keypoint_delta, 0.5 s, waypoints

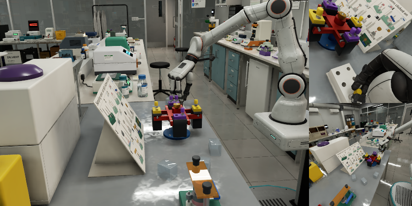R 135 433 1391, 0 100 -1, -81 0 -59, 5, tips 22 53 176, 34 79 178, 8 79 177, -14 57 88, -30 56 79. Base. Camera 1374, -1 31 95, 100 2 0

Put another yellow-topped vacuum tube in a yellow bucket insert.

R500479500496501498504501503t502511497i498493498m500495498r500502492l500502494 B500500500
